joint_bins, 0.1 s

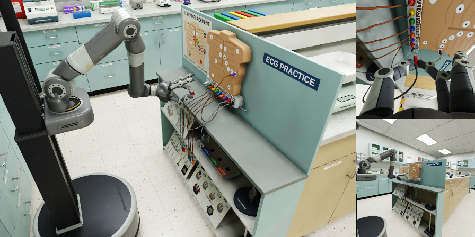R joints 13 49 25 132 67 -112 18, 664 -41 900, 90 -42 -10, 10 -2 99, 5, tips 0 -15 175, 30 103 173, 0 13 178, -30 99 175. Torso joints 685. Base. Camera 135 -1157 1580, 32 77 -56, 92 -39 -2

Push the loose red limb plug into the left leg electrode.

128 130 127 119 129 128 132 0 128 128 128 128 128 128 128 128 128 128 128 128 128 128 128 128
